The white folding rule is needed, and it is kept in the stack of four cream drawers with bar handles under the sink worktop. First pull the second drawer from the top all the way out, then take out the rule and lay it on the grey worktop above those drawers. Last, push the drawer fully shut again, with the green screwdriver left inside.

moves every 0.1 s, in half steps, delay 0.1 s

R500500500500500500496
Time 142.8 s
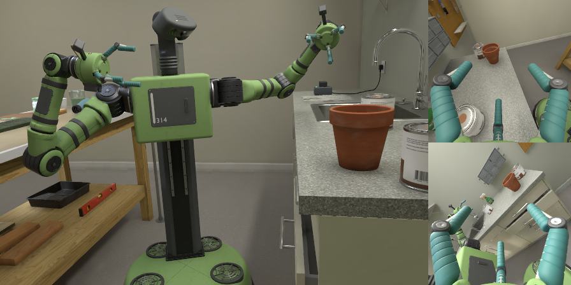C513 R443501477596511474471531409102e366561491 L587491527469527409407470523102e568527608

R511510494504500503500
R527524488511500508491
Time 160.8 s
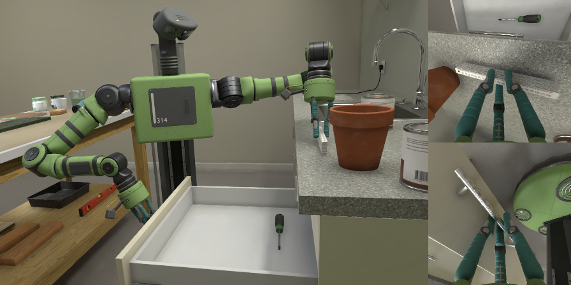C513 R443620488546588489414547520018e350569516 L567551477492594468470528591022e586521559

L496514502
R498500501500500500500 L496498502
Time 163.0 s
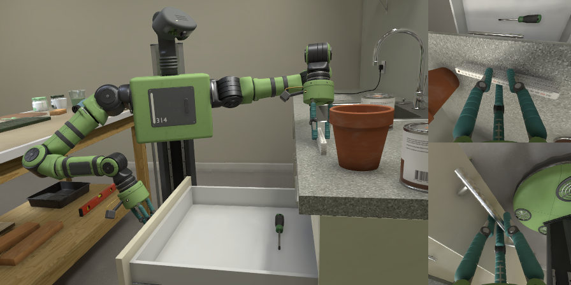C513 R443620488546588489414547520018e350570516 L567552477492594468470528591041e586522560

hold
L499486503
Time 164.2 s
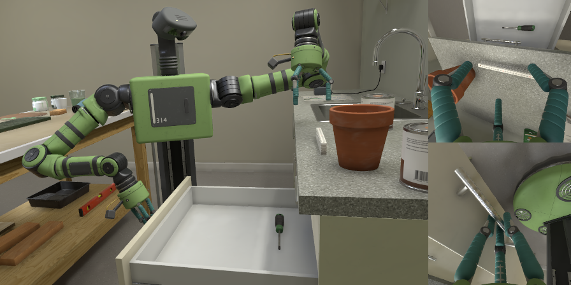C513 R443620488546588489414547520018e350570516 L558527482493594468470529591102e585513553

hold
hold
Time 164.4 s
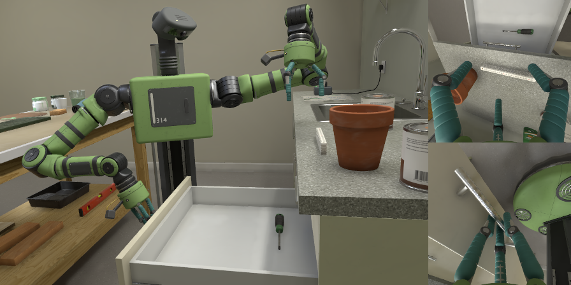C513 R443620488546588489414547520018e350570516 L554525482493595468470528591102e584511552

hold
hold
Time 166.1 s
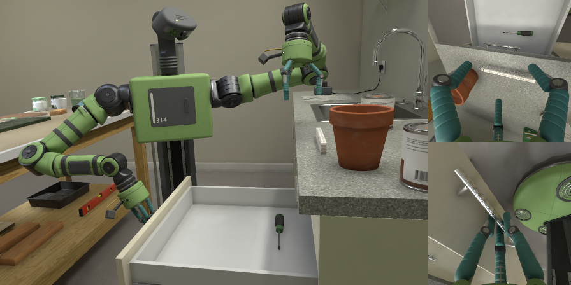C513 R443620488546588489414547520018e350567513 L553525482493595468470528591102e584511551

Re497460465
R514500497501500497500
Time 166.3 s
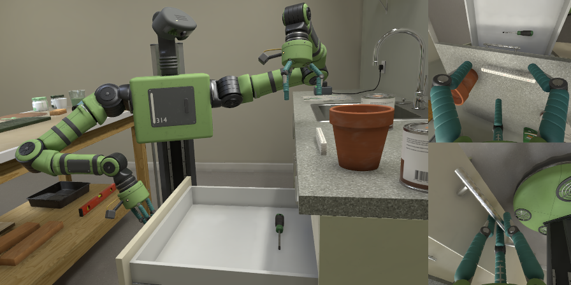C513 R443620488546588489414547520018e349564511 L553525482493595468470528591102e584511551

R535500493500500496500e523500467
R570500483499500489500e547526461
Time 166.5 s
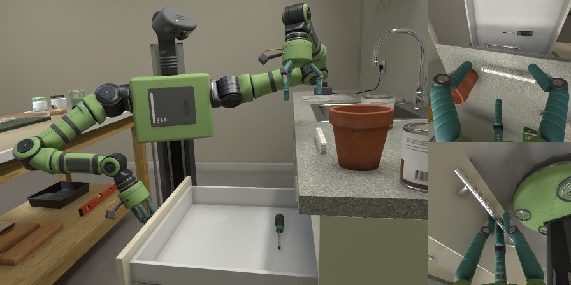C513 R443620488546588489414547520018e349561508 L553525482493595468470528591102e584511551

R607500475499500485500e571546455
R635500469496500480500e593558453
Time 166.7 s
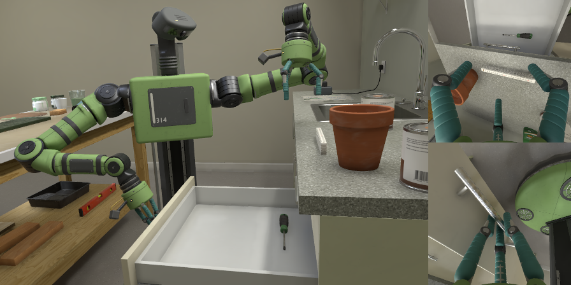C513 R448620487547587488415549520018e351562505 L553525483493595468470528591102e584511551

R649498465495500478500
R655498463494500476500
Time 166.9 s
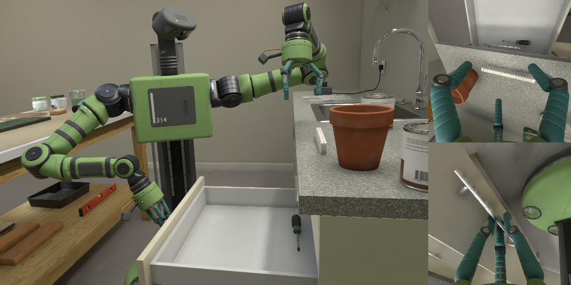C513 R458620484551585488417553519018e358566501 L553525483493595468470528591102e584511551

R655498463494500476500
R655498463496500475500e616548472
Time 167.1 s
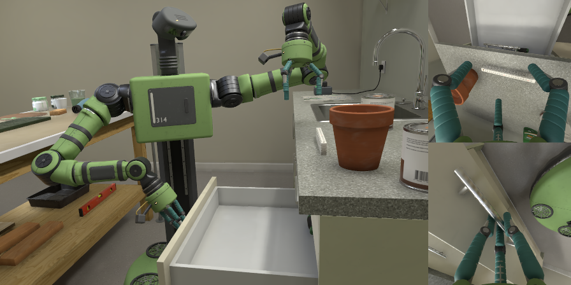C513 R470620482556582487420557518018e367571498 L553525483493595468470528591102e584511551

R655498463496500475500e617540478
R655498463494500476500e619532481
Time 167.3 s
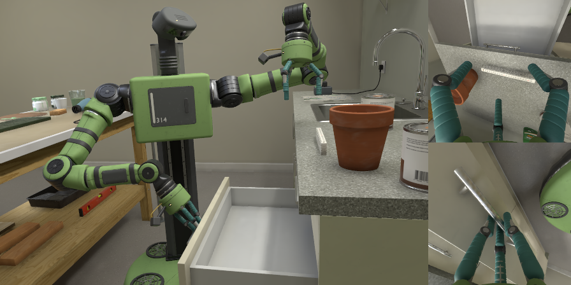C513 R482620479560578486424562518018e376575495 L553525483493595468470528591102e584511551

R655498463494502476500e620526488
R655498463494502476500
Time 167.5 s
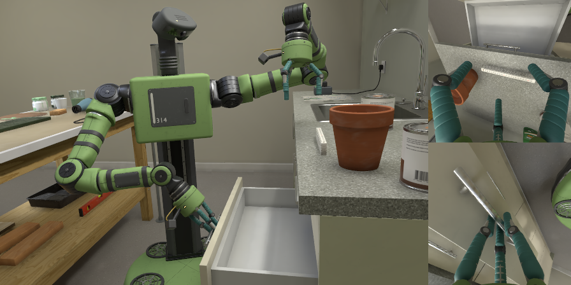C513 R494620476565575485427566517018e385578493 L553525483493595468470528591102e584511551

R655498463494502476500
R652498462494500476500
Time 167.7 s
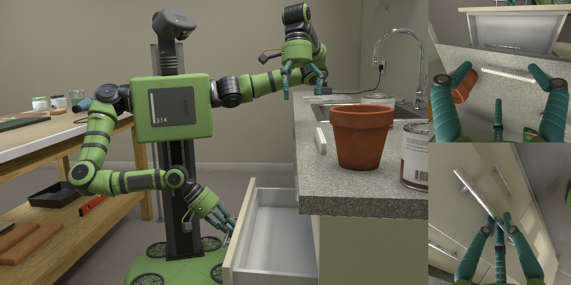C513 R506620473569571484431571516018e395579492 L553525483493595468470528591102e584511551

R650498463494500476500e626498507
R644498464495500478500e626488510
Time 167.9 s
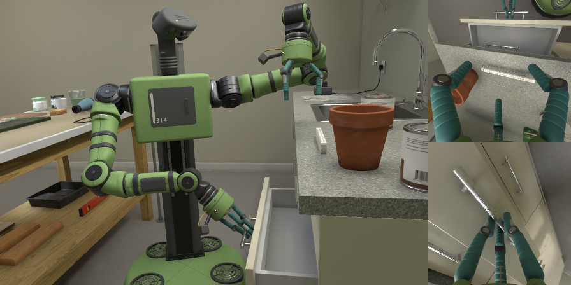C513 R518619470573566483435575515018e405580492 L553525483493595468470528591102e584511551

R634498467496502480500e621480510
R615498470496502484500
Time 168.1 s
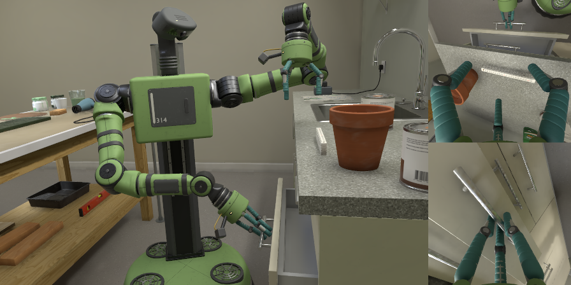C513 R530619468576562483439578514018e416579493 L553525483493595468470528591102e584511551

R598498475497502486500
R576498480
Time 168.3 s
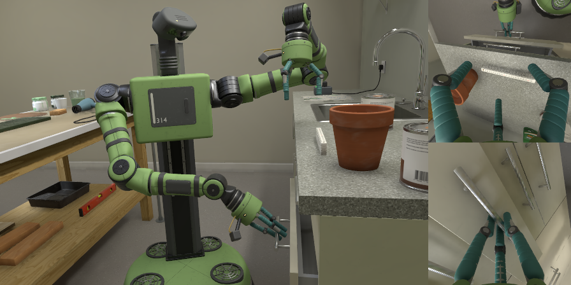C513 R539619466579559482443581513018e425577494 L553525482493595468470528591102e584511551

R557498483
R543500486
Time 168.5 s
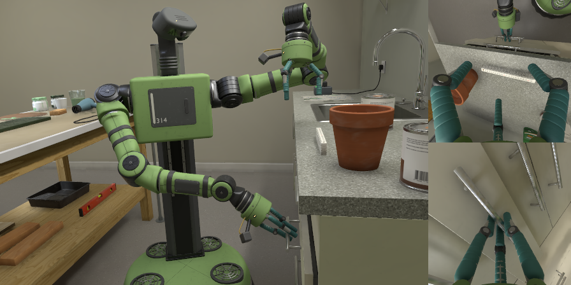C513 R545619464580557482444582513018e432575495 L553525482493595468470528591102e584511551

R533500489e541474505
R523500492e530478502
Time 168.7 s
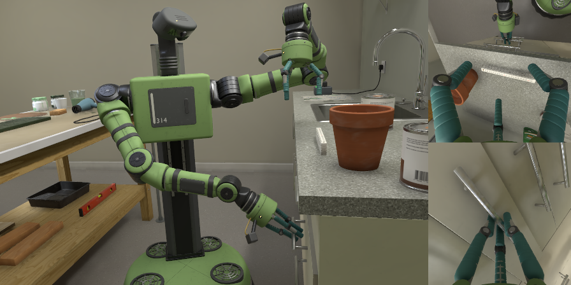C513 R549619463580557482445582513018e437573495 L553525482493595468470528591102e584511551

hold
R504500495
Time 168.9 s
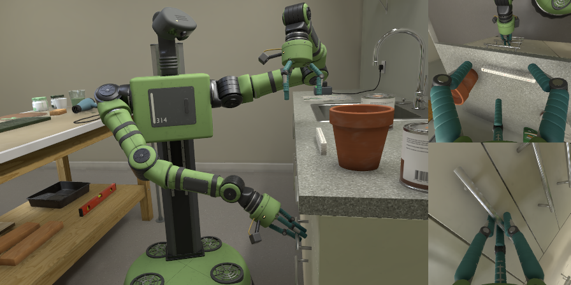C513 R550619463580557482445582513018e440571496 L553525482493595468470528591102e584511551

hold
hold
